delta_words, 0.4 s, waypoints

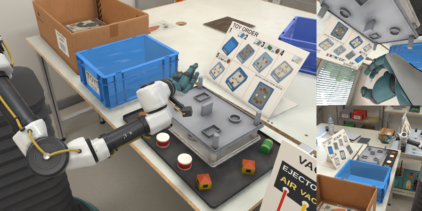R 114 457 837, 61 -41 68, 4 87 48, 26, tips 15 26 124, 24 67 125, 6 68 125, -10 40 66, -21 39 60. Base. Camera 746, 0 58 82, 100 1 0

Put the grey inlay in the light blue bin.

R right 26 down 3 near 12 tipaway 32 cw 11 tipleft 17 close 1t500500500i500500500m500500500r500500499l500500500 B500500500
